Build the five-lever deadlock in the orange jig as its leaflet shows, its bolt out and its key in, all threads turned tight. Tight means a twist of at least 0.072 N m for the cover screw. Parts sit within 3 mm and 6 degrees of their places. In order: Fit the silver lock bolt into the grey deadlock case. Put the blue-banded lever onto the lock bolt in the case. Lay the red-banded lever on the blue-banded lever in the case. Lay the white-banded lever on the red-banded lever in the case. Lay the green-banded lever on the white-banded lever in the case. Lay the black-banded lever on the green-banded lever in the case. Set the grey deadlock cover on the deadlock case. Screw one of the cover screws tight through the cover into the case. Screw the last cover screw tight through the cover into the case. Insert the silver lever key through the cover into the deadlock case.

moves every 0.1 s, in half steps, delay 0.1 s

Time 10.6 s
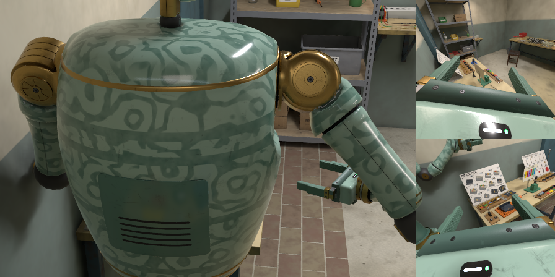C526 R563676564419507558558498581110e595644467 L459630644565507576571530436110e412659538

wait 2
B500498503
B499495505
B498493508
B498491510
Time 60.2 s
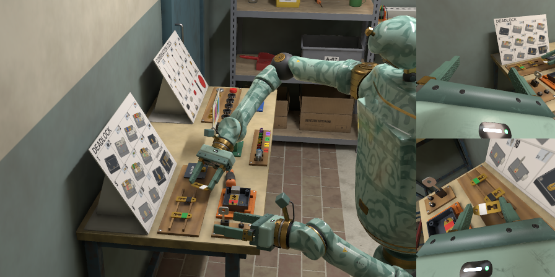C526 R493727636449552431420501560060e562659717 L509694539409507540540530586110e624723512

R539498487496552504500
R538496489499552501500
R536498488501552501500
R536498488503552497500
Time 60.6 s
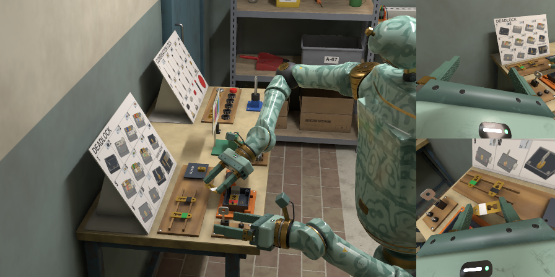C526 R501727634426550455449501586060e567668720 L509694539409507540540530586110e624723512

R536498490504552493500
R536500490505552491500
R536504488505552489500
R536508488504552487500
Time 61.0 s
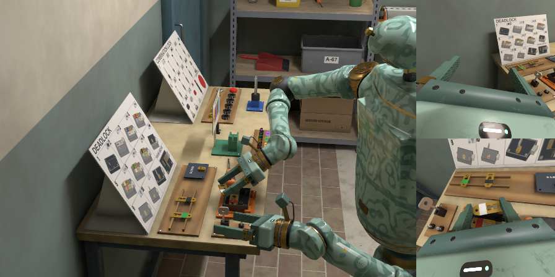C526 R509727632418556487485502599060e562678711 L509694539409507540540530586110e624723512

R534510488502548486500
R522512491503532491500
R511512494501516496500
R504506498501506499500
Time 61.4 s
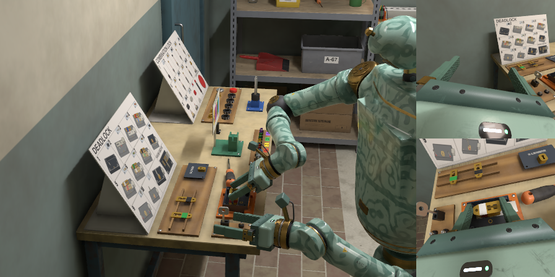C526 R516730630423562510514500599060e558690696 L509694539409507540540530586110e624723512

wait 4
R500500500
hold
hold
hold
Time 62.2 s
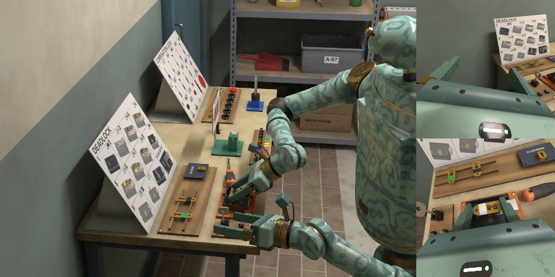C526 R516731630423563512515500599060e558691695 L509694539409507540540530586110e624723512

hold
R499500499497502500500
R499504499496502499500
R500506500499500499500
R501508501
R501508501
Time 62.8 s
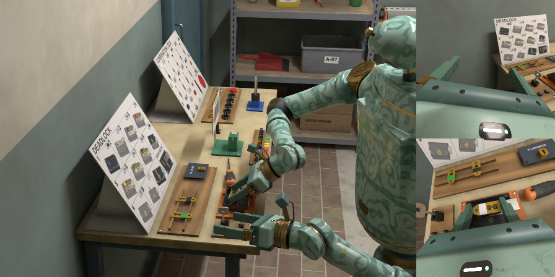C526 R515731629424564511516501599060e558691695 L509694539409507540540530586110e624723512

R500508500
R500508500
R500506500
R501504501
